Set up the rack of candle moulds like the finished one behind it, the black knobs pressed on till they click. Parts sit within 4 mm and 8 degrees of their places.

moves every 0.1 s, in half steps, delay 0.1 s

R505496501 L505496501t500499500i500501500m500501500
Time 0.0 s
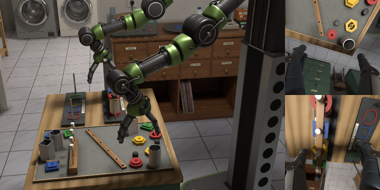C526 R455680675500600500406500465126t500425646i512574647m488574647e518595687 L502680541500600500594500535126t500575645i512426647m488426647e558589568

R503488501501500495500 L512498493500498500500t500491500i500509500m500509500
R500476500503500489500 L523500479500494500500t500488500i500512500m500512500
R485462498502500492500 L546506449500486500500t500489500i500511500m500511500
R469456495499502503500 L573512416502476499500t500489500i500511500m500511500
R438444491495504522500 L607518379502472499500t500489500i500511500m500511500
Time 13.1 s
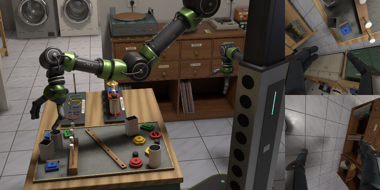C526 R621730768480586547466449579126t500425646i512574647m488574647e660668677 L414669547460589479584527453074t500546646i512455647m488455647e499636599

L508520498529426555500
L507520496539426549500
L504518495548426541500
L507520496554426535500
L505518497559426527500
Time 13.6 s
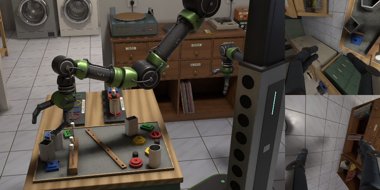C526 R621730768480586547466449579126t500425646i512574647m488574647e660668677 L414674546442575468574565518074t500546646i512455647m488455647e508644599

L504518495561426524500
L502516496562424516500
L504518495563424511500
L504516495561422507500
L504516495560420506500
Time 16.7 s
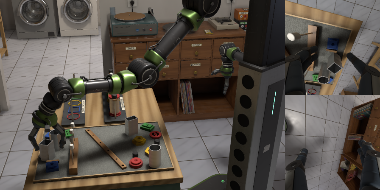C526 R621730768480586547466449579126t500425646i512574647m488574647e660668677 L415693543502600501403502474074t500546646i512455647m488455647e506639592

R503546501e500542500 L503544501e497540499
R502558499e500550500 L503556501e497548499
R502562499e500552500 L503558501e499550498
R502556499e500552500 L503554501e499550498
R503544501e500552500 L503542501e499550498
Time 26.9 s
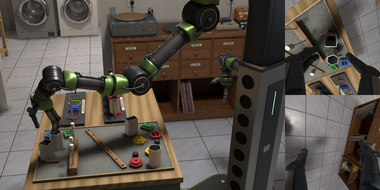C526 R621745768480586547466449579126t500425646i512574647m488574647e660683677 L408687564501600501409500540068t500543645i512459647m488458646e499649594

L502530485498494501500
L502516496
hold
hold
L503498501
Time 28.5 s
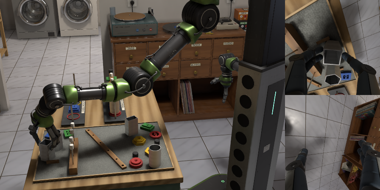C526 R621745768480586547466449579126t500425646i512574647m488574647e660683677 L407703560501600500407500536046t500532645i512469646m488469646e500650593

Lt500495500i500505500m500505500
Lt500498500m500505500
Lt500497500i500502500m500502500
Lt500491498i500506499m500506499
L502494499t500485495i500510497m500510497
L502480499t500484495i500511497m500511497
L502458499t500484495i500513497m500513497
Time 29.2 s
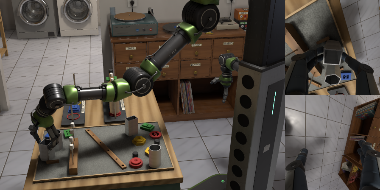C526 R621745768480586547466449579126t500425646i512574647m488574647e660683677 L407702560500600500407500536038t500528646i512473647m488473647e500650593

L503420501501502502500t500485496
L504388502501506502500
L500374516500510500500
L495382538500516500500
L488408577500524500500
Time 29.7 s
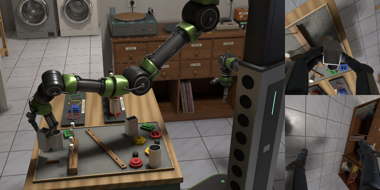C526 R621745768480586547466449579126t500425646i512574647m488574647e660683677 L407686560499600500408499538037t500526645i512473647m488473647e499647593

L482432612500534500500
L482462644502542499500
L484486662502548499500
L493506668500550500500
L498518670500550500500
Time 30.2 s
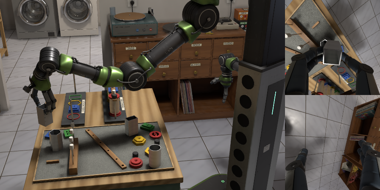C526 R621745768480586547466449579126t500425646i512574647m488574647e660683677 L404673584500600500420500560037t500526645i512473647m488473647e494646601

L507526669500550500500
L514530669502550499500
L523530669502550499500
L530532664502548499500
L535530657500546500500
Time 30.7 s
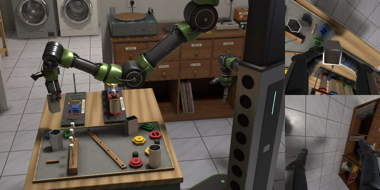C526 R621745768480586547466449579126t500425646i512574647m488574647e660683677 L405679621500600500448500585037t500526645i512473647m488473647e495652617

L540530647500544500500
L541526629501540502500
L540524612503534501500
L533526585502526499500
L527526563502520499500
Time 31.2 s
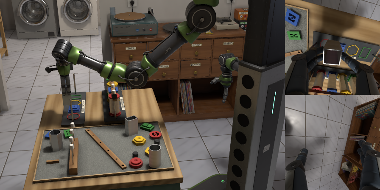C526 R621745768480586547466449579126t500425646i512574647m488574647e660683677 L413685652500600500477500597037t500527645i512473647m488473647e499657631

L518524538500514500500
L512520523
hold
hold
hold
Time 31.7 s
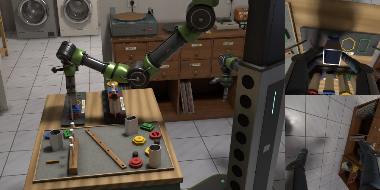C526 R621745768480586547466449579126t500425646i512574647m488574647e660683677 L416691661500600500487500599037t500526645i512473647m488473647e501659634

hold
L504506500499500498500
L504514500496500498500
L503520501
L503520501
L503518501498500501500
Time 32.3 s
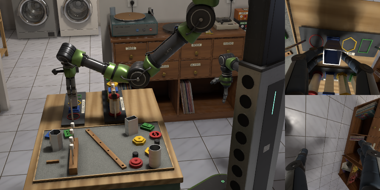C526 R621745768480586547466449579126t500425646i512574647m488574647e660683677 L417693661501600499487501599037t500526645i512473647m488473647e501659635

L504516500
L503510501
L503506501
hold
L502500499
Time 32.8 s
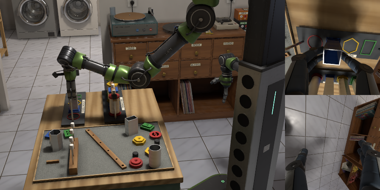C526 R621745768480586547466449579126t500425646i512574647m488574647e660683677 L417697661501600498487503599037t500526645i512473647m488473647e502660635

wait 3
Lt500489497i500510497m500510497
L503502501t500496499i500503499m500503499
L503500501t500501500i500499500m500499500
L503498501t500502500i500498500m500498500
L504484500t500503500i500497500m500497500
L502470499t500504500i500496500m500496500
L502462499t500507500i500494500m500494500
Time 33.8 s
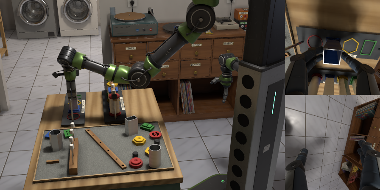C526 R621745768480586547466449579126t500425646i512574647m488574647e660683677 L417696661501600497487503599043t500529645i512470647m488470647e502660635

L502466499i500496500
L504478500m500497500
hold
hold
hold
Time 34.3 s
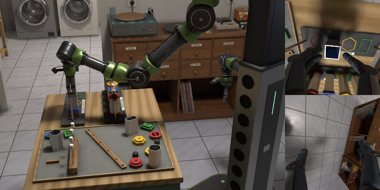C526 R621745768480586547466449579126t500425646i512574647m488574647e660683677 L416691661501600498487503599053t500536645i512466647m488465647e501659635

L503496501
R503490501e499490503 L503488501e500490500
R503474501e499476503 L503472501e500476500
R503460501e499462503 L502458499e500460500
R502458499e501458502 L503456498e500458500
R502470499e501468502 L503468498e500468500
hold
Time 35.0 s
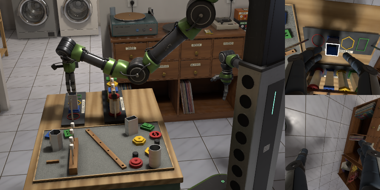C526 R621739768480586547466449579126t500425646i512574647m488574647e660678677 L416686661501600498487502599053t500536645i512466647m488465647e501654635

L503494501
hold
hold
hold
hold
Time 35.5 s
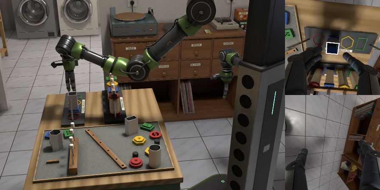C526 R621738768480586547466449579126t500425646i512574647m488574647e660676677 L416684661501600498487503599053t500536645i512466647m488465647e501652635

L503480498501500502500t500509501i500491500m500492500
L506458499t500514501i500485500m500486500
L513426494502498503500t500513500i500487500
L526406489500496504500
L557410475500488504500
L590428459502482503500
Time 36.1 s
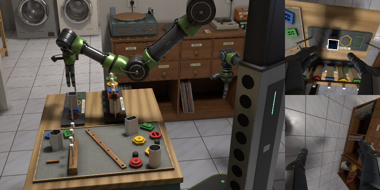C526 R621738768480586547466449579126t500425646i512574647m488574647e660676677 L418674660499600498486501599080t500549646i512452647m488452647e500651635

L624462443504472502500
L646488432504468502500
L660516428505464501500
L662530427504464500500
L660540428505464497500
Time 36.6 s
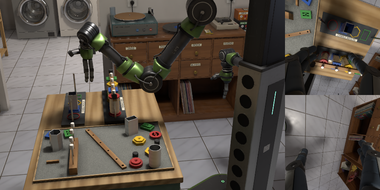C526 R621738768480586547466449579126t500425646i512574647m488574647e660676677 L442666648496600500468498595082t500550645i512452647m488451647e517665629

L657544428502466496500
L657548428503466493500
L657550428502466492500
L656556429502464492500
L650566432502466492500
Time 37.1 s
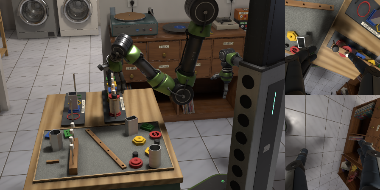C526 R621738768480586547466449579126t500425646i512574647m488574647e660676677 L472674634497600502447496584082t500550645i512452647m488451647e551677626

L639578436502468492500
L626588445502468492500
L598594457499466491500
L572596468499464494500
L543588478499468494500
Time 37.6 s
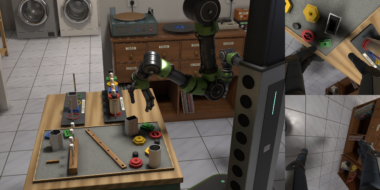C526 R621738768480586547466449579126t500425646i512574647m488574647e660676677 L504692619502600505425498567082t500550645i512452647m488451647e586675637

L525576487498474497500
L510554494498482497500
L503536498
L502520499
L500508500500498500500
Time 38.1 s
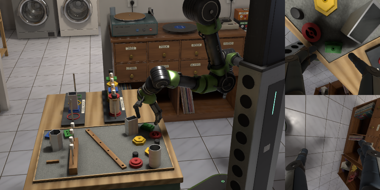C526 R621738768480586547466449579126t500425646i512574647m488574647e660676677 L510707617504600504415501552082t500550645i512452647m488451647e596671644

hold
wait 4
L499500498
L498502497
hold
hold
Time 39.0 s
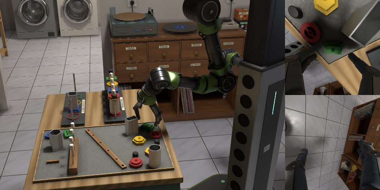C526 R621738768480586547466449579126t500425646i512574647m488574647e660676677 L510708617504600504414501551082t500550645i512452647m488451647e597671644

L500500500
hold
hold
L500516500t500494500i500505500m500505500
L500534500
L500544500i500505500m500505500
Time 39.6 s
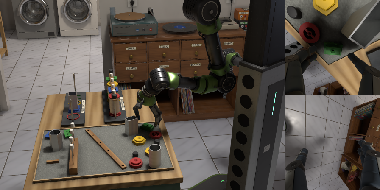C526 R621738768480586547466449579126t500425646i512574647m488574647e660676677 L509709617504600504414501551077t500548645i512453647m488453647e597671644

L500540500t500495500i500505500m500505500
L500528500t500495500i500505500m500505500
L500516500t500495500i500505500m500505500
Lt500495500i500505500m500505500
Lt500495500i500505500m500505500
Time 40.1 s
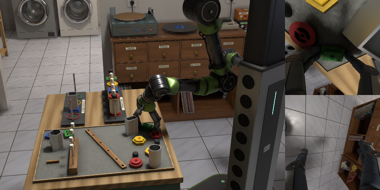C526 R621738768480586547466449579126t500425646i512574647m488574647e660676677 L509716617504600504414501551063t500540645i512460647m488460647e598671644

Lt500495500m500505500
Lt500495500i500505500m500505500
Lt500495500i500505500m500505500
Lt500495500i500505500m500501500
L502500499t500501500i500505500
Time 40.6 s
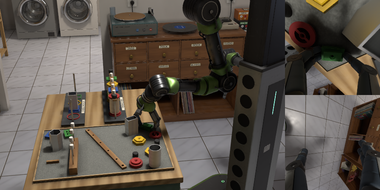C526 R621738768480586547466449579126t500425646i512574647m488574647e660676677 L509716617504600504414501551054t500536645i512464647m488465647e598671644

L502498499t500501500i500505500
L502486499499500505500t500496499i500502499m500503499
L502470499497502514500t500489498i500506499m500508499
L504444500493508535500t500483496i500509498m500511498
L505424501488512557500t500483496i500511498m500512498
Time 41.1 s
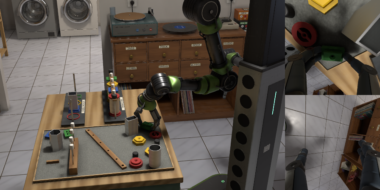C526 R621738768480586547466449579126t500425646i512574647m488574647e660676677 L509713617500600503414498552052t500535645i512466647m488466646e599670645

L504412502484518570500i500512498m500513498
L497412502479524574500t500485497
L483418503472534573500
L470426504465542570500
L458436504459548567500
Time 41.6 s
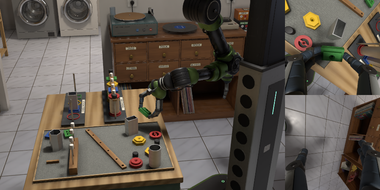C526 R621738768480586547466449579126t500425646i512574647m488574647e660676677 L508697617456590496431469565051t500533645i512466646m488466647e607659667

L450444507454552559500
L442450509447556548500
L433450513440560539500
L426454517433562532500
L424458521429560529500
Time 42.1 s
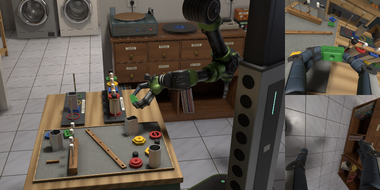C526 R621738768480586547466449579126t500425646i512574647m488574647e660676677 L495683620419559495481482596051t500533645i512465646m488466647e604660668

L423464523425558527500
L422468526424554525500
L421470532422554522500
L420472534420552518500
L421472536418552512500
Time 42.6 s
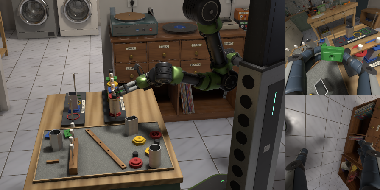C526 R621738768480586547466449579126t500425646i512574647m488574647e660676677 L478675626409542504521537590051t500533645i512466646m488466647e600670646

L421474539418550508500
L423472542417550506500
L423474547417548506500
L426474547416548509500
L428474551417548510500
